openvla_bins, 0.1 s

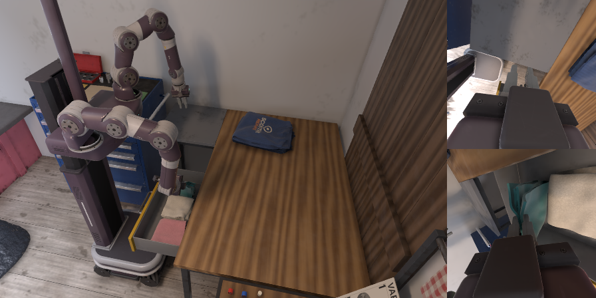R -214 172 1427, 11 6 99, -16 99 -4, 10. L -231 -252 1638, 7 68 73, 100 -4 -6, 20. Base. Camera 1865, 3 -77 -64

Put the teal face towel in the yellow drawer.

127 134 124 130 128 127 15 128 128 128 128 128 128 54 128 128 128
